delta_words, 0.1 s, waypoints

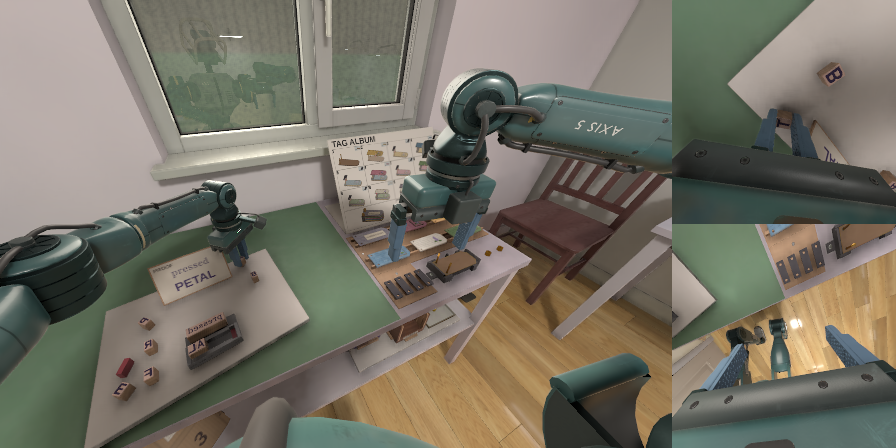R 151 246 275, 0 100 0, 97 0 23, 110. L -272 460 460, 0 100 0, -29 0 -96, 21. Base. Camera 498, 0 59 81, 100 0 0

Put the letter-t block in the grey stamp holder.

L tipleft 1 close 21
